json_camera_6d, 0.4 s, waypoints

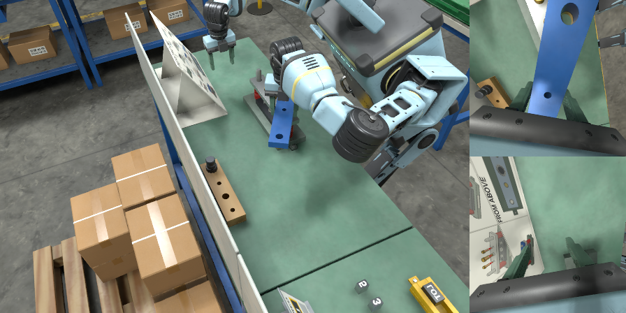R -48 -360 1459, 8 66 75, 92 -34 20, 70. L 150 -137 1148, 7 67 74, 98 11 -19, 56. Base. Camera 1811, -7 -67 -74
{"right": {"position": [-0.048, -0.360, 1.459], "rotation": [-0.386, -0.670, 0.635, 0.919, -0.338, 0.203], "gripper": 0.070}, "left": {"position": [0.150, -0.137, 1.148], "rotation": [0.204, -0.737, 0.644, 0.976, 0.106, -0.188], "gripper": 0.056}, "base": [0.000, 0.000, 0.000]}

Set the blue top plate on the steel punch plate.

{"right": {"position": [-0.048, -0.360, 1.459], "rotation": [-0.386, -0.669, 0.635, 0.919, -0.337, 0.203], "gripper": 0.070}, "left": {"position": [0.112, -0.214, 1.216], "rotation": [-0.242, -0.714, 0.657, 0.968, -0.225, 0.111], "gripper": 0.046}, "base": [0.000, 0.000, 0.000]}
